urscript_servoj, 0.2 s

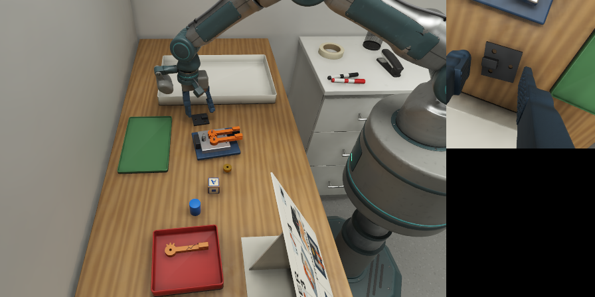R joints -6 62 70 0 48 59, 712 76 44, 0 0 -100, 79 62 0, 63. Torso joints 252. Base. Camera 282 788 736, 27 -63 -73, -91 -42 3
servoj([-0.1131, 1.0740, 1.2288, -0.0051, 0.8321, 1.0238])
rq_move(76)
set_torso([0.252])
set_base([0.000, 0.000, 0.0000])

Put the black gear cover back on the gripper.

servoj([-0.1128, 1.0730, 1.2360, -0.0069, 0.8208, 1.0204])
